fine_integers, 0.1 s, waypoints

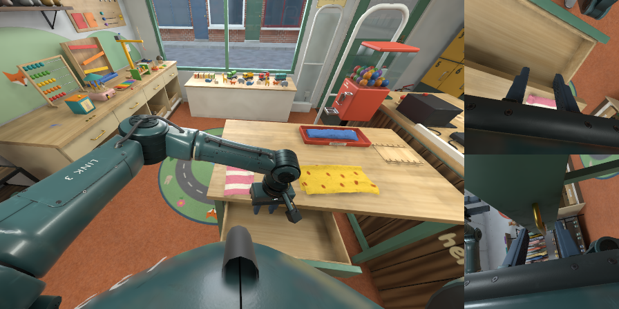R 180 -218 712, 67 74 -5, -3 -4 -100, 42. L 348 -89 896, -1 8 -100, -13 99 8, 39. Base. Head 2 44. Camera 111 3 1366, 72 3 -69, 4 -100 0
18042,-21763,71224,-15377,5912,-5759,4229,34819,-8918,89601,2113,-31302,-1332,3914,0,0,0,364,7674

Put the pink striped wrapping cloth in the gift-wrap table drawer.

18102,-23278,74447,-15444,5880,-5761,4391,36761,-5940,89597,4829,-30989,-857,4214,16,5,1,347,7678
